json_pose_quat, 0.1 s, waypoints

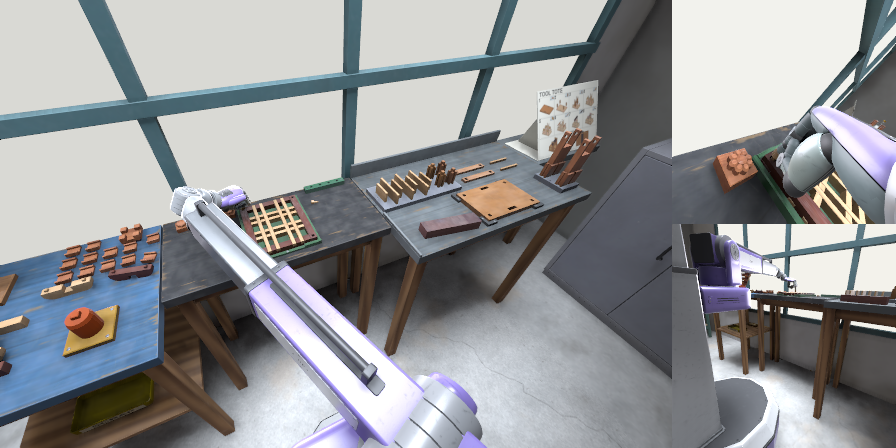R 855 137 867, 26 -24 -94, 46 -82 34, 0, tips 22 45 80, 17 57 121, 6 36 87, -9 31 78, -20 32 71. Base. Camera 29 138 1487, 67 -30 -68, -41 -91 0
{"arm": {"position": [0.855, 0.137, 0.867], "rotation": [0.152, 0.950, 0.256, 0.097], "gripper": 0.000, "thumb": [0.022, 0.045, 0.080], "index": [0.017, 0.057, 0.121], "middle": [0.006, 0.036, 0.087], "ring": [-0.009, 0.031, 0.078], "little": [-0.020, 0.032, 0.071]}, "base": [0.000, 0.000, 0.000]}

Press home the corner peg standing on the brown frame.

{"arm": {"position": [0.854, 0.139, 0.852], "rotation": [0.141, 0.952, 0.256, 0.093], "thumb": [0.021, 0.044, 0.080], "index": [0.019, 0.043, 0.116], "little": [-0.019, 0.032, 0.072]}}
